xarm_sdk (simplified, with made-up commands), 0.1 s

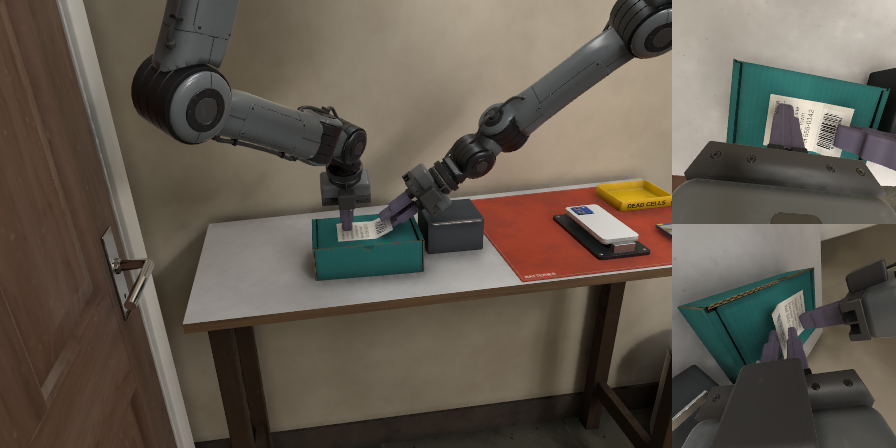R 319 70 93, 7 82 -58, 5 57 82, 13. L 336 154 88, 34 -3 -94, -9 -100 0, 0. Base. Camera -668 272 565, 90 -9 -43, -13 -99 -7
right.set_servo_cartesian([319.1, 70.0, 93.4, 125.1, -0.2, 175.3])
right.set_gripper_position(119)
left.set_servo_cartesian([336.5, 153.5, 88.1, -180.0, -19.9, -5.0])
left.set_gripper_position(0)
base.move(0.0, 0.0, 0.0)

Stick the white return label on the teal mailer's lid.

right.set_servo_cartesian([318.7, 69.5, 93.3, 125.0, -0.2, 175.2])
left.set_servo_cartesian([335.8, 154.5, 83.9, -179.9, -19.9, -5.0])
base.move(-0.1, -0.2, 0.0)
